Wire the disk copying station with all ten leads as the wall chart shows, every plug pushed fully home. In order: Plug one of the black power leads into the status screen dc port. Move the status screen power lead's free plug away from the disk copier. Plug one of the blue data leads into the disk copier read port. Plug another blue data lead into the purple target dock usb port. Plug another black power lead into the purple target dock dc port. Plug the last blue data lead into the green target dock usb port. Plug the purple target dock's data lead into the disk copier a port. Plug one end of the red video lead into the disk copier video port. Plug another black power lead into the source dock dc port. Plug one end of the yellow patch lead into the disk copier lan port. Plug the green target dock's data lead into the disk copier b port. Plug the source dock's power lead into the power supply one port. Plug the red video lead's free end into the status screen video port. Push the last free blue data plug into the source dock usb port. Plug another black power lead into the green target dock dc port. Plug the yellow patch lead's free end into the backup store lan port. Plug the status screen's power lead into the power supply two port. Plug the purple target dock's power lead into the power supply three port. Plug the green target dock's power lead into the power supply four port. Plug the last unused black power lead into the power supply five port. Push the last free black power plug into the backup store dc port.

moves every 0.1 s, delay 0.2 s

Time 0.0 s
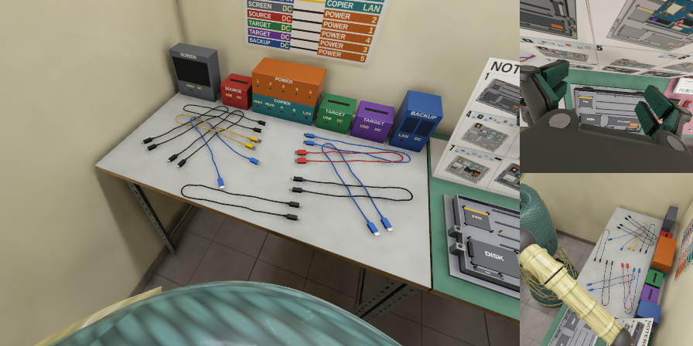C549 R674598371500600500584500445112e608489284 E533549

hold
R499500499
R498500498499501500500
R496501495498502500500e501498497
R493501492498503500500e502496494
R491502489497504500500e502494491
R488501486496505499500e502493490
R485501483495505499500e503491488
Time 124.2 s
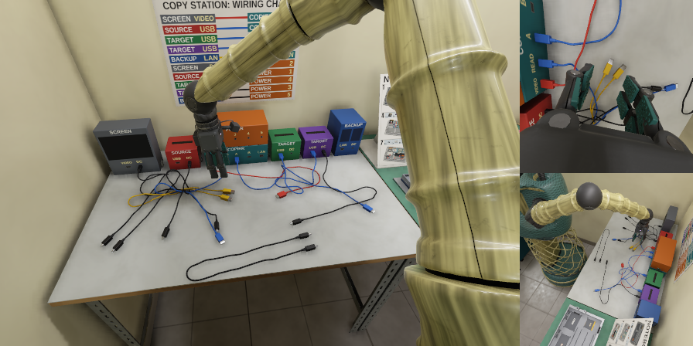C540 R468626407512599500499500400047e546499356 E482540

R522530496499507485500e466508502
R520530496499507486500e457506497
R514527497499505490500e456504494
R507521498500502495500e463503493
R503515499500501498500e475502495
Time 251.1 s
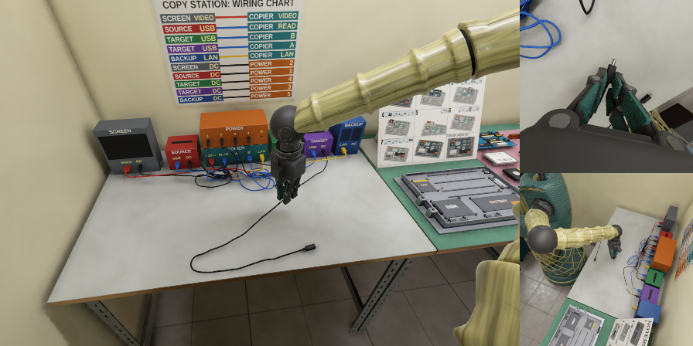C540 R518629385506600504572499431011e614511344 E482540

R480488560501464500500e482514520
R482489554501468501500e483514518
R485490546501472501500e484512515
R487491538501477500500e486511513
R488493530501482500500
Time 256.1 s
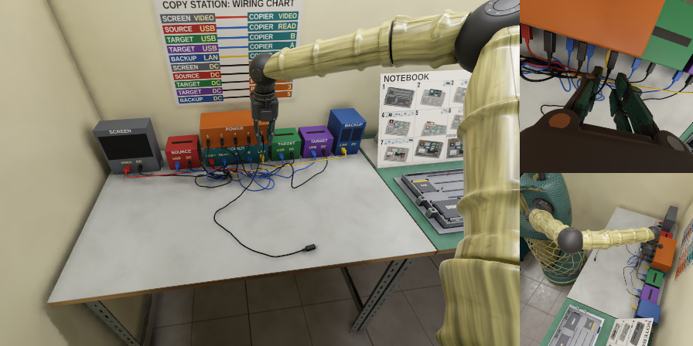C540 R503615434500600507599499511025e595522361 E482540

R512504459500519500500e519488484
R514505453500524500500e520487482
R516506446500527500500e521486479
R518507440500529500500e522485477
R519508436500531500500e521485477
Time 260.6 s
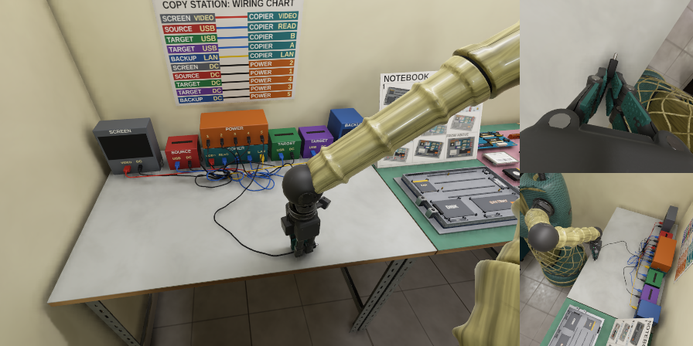C540 R527646349510599503531500405011e612510344 E482540

R510473513500494499500e523497479
R516484521500491499500e525505483
R521493527500488500500e526512486
R526498534500485500500e528517487
R531500541500481499500e529521487
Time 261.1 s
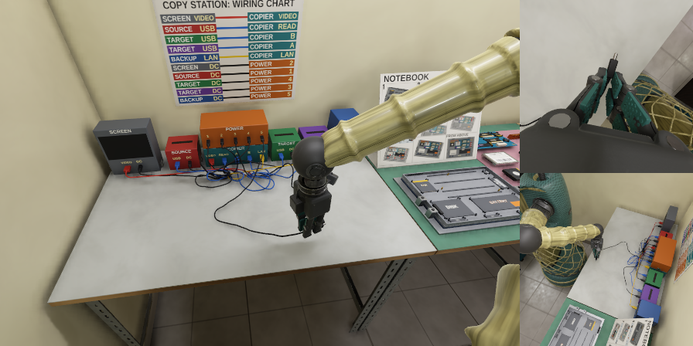C540 R533633356509599504541500409011e624507333 E482540

R535500548500479499500e530524487
R538500552501477499500e529525487
R541500555501476500500e526525488
R542500555501475499500e522524491
R541500555501475499500e517522494
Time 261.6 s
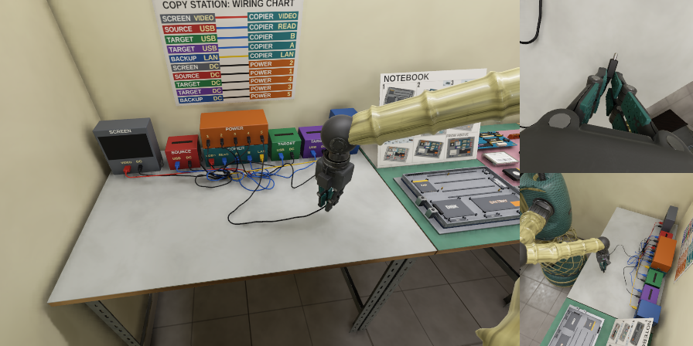C540 R551632381507600507572500430011e640519326 E482540

R541500556501476499500e512520497
R541500556501476499500e509518500
R541500555501475499500e505516504
R539500553501476499500e502513506
R537500550501478499500e498511509
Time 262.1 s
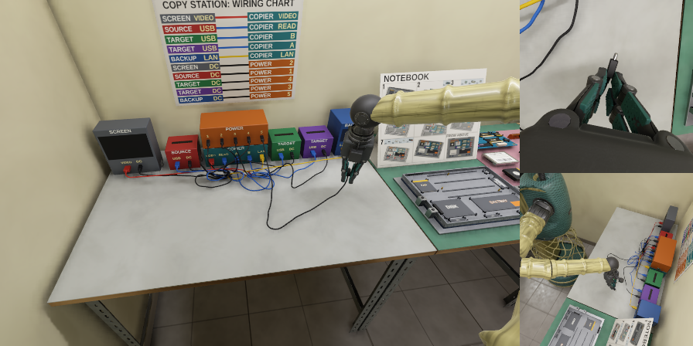C540 R574633410503600509595500469011e649531323 E482540

R532503544501481500500
R527508537501484500500
R522513530502487499500
R516515524502489499500
R511514516501493499500
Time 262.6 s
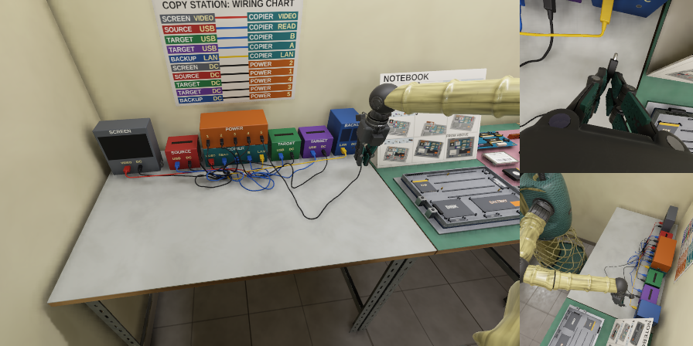C540 R591635433499600510600501504011e648537328 E482540

R505510509501496500500
R501506504501498500500
hold
hold
hold
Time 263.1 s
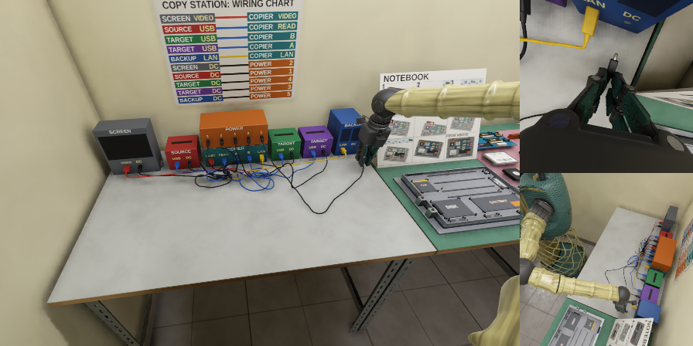C540 R596641440498599510599500514011e646540332 E482540

R500499503500500500494
R499499507500500500494e496501505
R498499513500500499494e491501511
R498499518
R497499517
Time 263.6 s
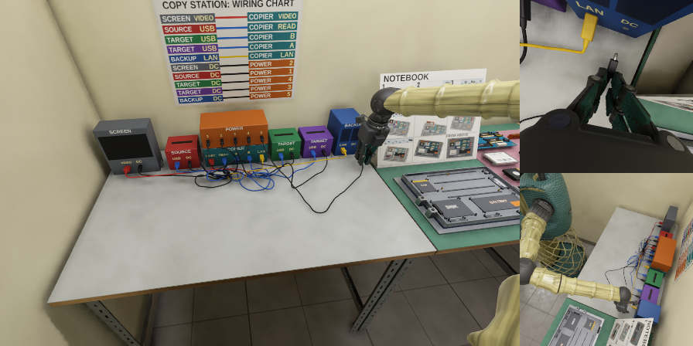C540 R596641442498599511599500514011e645540334 E482540

R497499513501500500500
R498499510
R498498508
R499499506501500500500
R498499505
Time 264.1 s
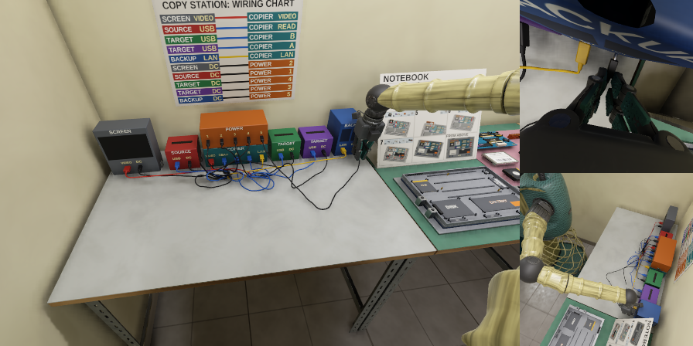C540 R594641450499599511599500514011e639539340 E482540

hold
R498499504
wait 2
R498499505
R498499506
R498499508502500500500
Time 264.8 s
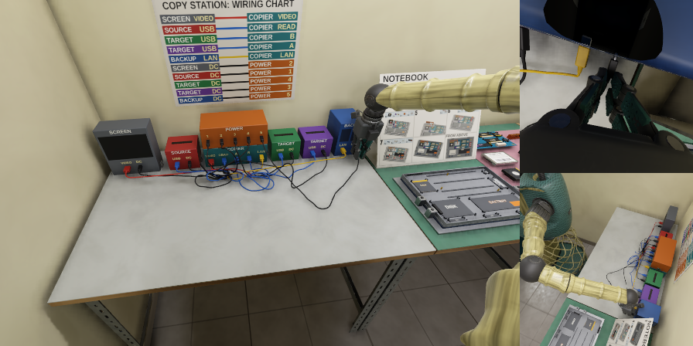C540 R594641451499599511599499514011e637539341 E482540

R498500510
R498500509
R498500509
hold
hold
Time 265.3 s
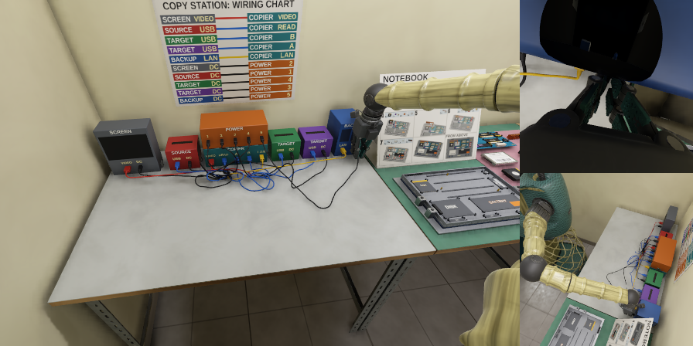C540 R594641452499599510599499514011e636539343 E482540

R498500506
R498500504502500500500
R499500502501500500500
R499500500500500500513
R499500499
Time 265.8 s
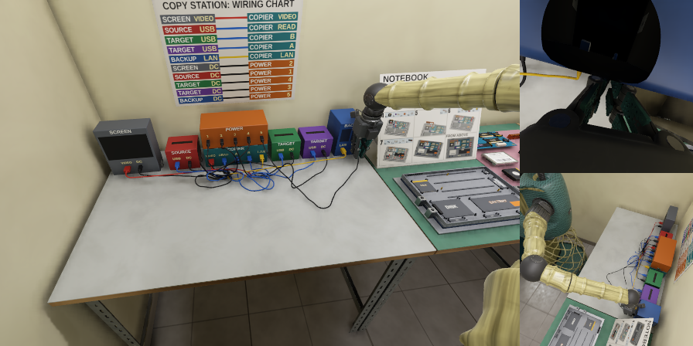C540 R594641452500599510599499513011e636539342 E482540

hold
hold
R500497499
R500493498
R500487496e506499494
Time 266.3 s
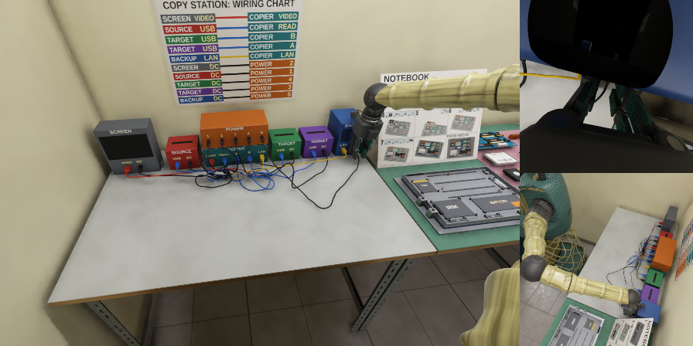C540 R594641451500599510599499514024e636539342 E482540

R500476492e509496489
R501468489e511492485
R499461486e512489482
R495458484e511488482
R488463484501501500500
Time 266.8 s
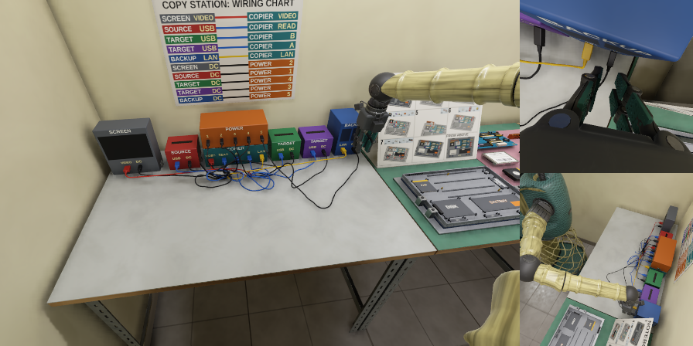C540 R595630448499599510599499514024e640537337 E482540

R482470486502501500528
R474478487503501500500
R466482487503502501500e498489496
R457482485504502501500e495487497
R451479483505502501500e492483498
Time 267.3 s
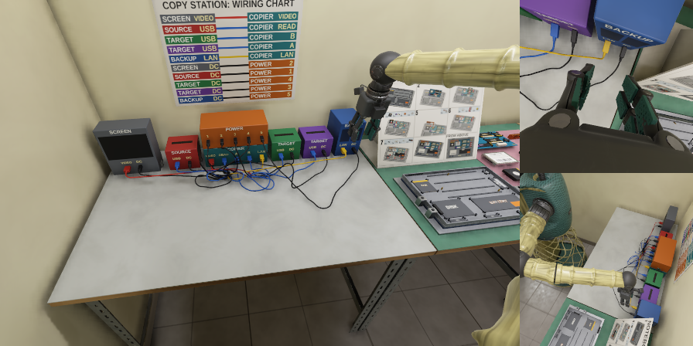C540 R586614440499599515599499512052e644530330 E482540

R446476481506502501500e488478499
R442475480507503501500e484474500
R440474479507503501500e480472502
R439474479507503501500e476471503
R441474480507503501500e473470503
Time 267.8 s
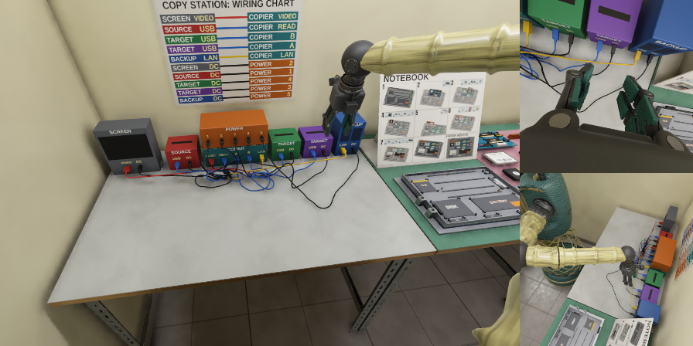C540 R558602431499597526600499507052e638520329 E482540

R440475480507502501500e469469503
R440475479507502500500e465468504
R441475479507503500500e462467503
R444475480507503501500e462468501
R448477482506502501500e462471500
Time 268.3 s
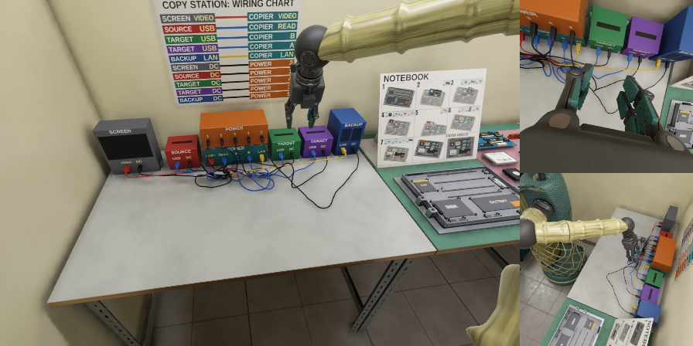C540 R526589420500592538600499502052e622503331 E482540

R454480485505502501500e465476500
R460483487505501501500e468480499
R468486489504501500500e474484499
R476489491503501500500
R484493495
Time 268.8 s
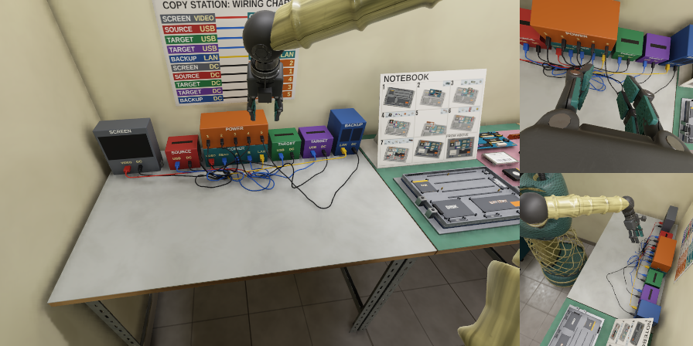C540 R501578411501588548600500498052e602488331 E482540

R490496497
hold
R499500499501500500500
R501500500
hold
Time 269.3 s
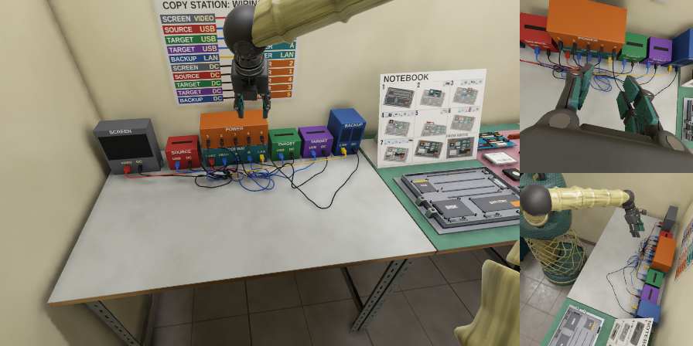C540 R495575409502587550600500497052e595484330 E482540

hold
hold
hold
hold
hold
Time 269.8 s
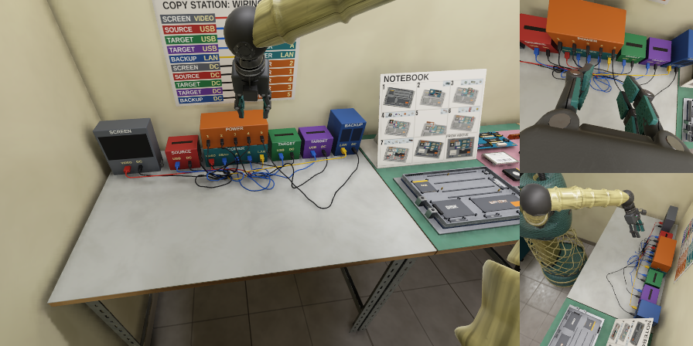C540 R495575409502586550600500497052e595483330 E482540

hold
hold
hold
hold
hold
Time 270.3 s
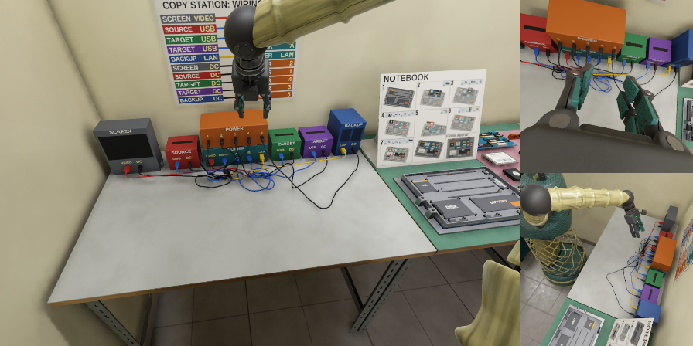C540 R495575409502586550600500497052e595483330 E482540

done
